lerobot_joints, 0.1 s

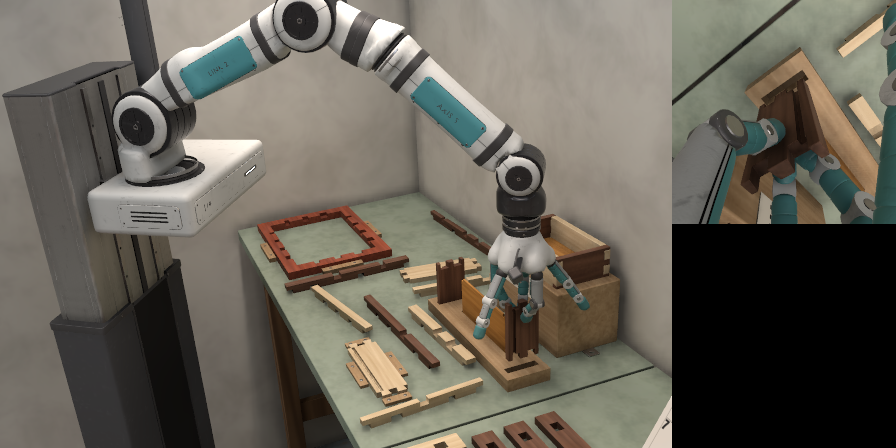R joints 0 57 77 0 46 -127, 700 1 135, 0 0 -100, -59 81 0, 9, tips 0 -13 146, 96 -31 143, 7 10 146, -7 10 146, -98 -32 141. Torso joints 809. Camera 805 -1127 787, -32 86 -39, 95 31 -10
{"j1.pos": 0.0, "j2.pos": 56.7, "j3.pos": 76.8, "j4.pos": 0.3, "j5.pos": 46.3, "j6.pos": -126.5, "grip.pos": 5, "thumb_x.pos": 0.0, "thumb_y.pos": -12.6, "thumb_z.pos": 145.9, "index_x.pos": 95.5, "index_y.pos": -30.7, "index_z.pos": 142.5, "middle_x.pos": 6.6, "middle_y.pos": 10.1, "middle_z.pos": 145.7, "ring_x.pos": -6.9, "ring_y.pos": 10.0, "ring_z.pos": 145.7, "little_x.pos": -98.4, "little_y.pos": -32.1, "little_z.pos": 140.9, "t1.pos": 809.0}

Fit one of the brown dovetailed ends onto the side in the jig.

{"j1.pos": 0.0, "j2.pos": 56.6, "j3.pos": 76.8, "j4.pos": 0.3, "j5.pos": 46.5, "j6.pos": -126.5, "grip.pos": 0, "thumb_x.pos": 0.0, "thumb_y.pos": -0.1, "thumb_z.pos": 138.7, "index_x.pos": 94.0, "index_y.pos": -30.3, "index_z.pos": 143.5, "middle_x.pos": 0.7, "middle_y.pos": 0.4, "middle_z.pos": 139.5, "ring_x.pos": -0.8, "ring_y.pos": 0.4, "ring_z.pos": 139.5, "little_x.pos": -97.8, "little_y.pos": -32.2, "little_z.pos": 140.7, "t1.pos": 808.9}
